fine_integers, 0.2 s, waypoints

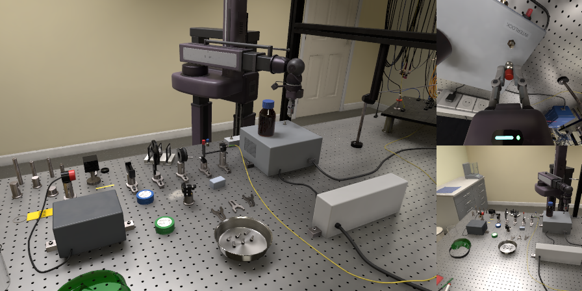R 50 586 203, 1 0 -100, -100 -7 -1, 14. Camera 1282 1195 630, -70 -58 -41, -64 76 1
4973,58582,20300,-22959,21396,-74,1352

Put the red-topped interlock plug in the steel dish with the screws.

5650,63762,20282,-22582,21793,-78,0
